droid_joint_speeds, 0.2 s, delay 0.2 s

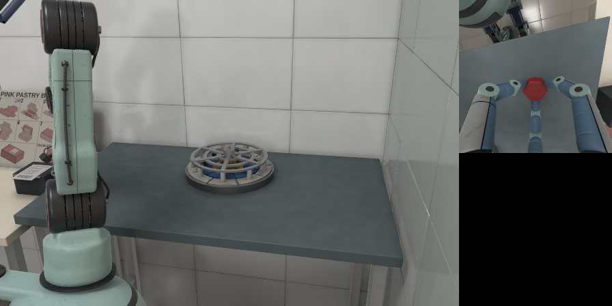R joints -37 -15 138 -9 48 -5, 200 155 69, -1 1 -100, 67 74 0, 33, tips 0 -25 146, 22 12 146, -20 12 146. Torso joints 153. Base. Camera -777 -526 600, 90 21 -37, 22 -98 -2

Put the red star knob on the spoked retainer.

[0.75, 0.01, -0.24, 0.16, 0.13, -1.56, 0.87, 0.000, 0.000, 0.000, 0.000, 0.000, 0.000, 0.000, 0.000, 0.000, 0.000, 0.000, 0.000, 0.00]
